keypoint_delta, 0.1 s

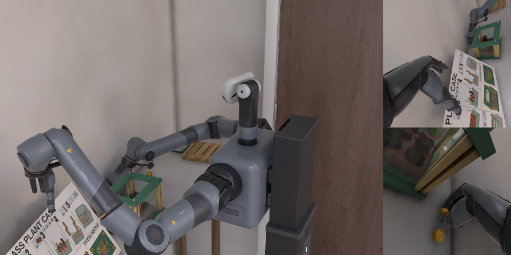R -330 997 1641, -15 98 14, -68 0 -74, 17, tips 17 29 124, 25 63 125, 6 61 125, -13 40 61. L -422 682 1122, 0 100 1, 37 1 -93, 96, tips 17 13 122, 29 -106 123, 6 -107 125, -18 -107 121. Camera 1015, -1 39 92, 100 3 0

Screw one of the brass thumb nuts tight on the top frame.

R500491499491500490511500511t501512496i500494498m500494498r500500498 L500500500
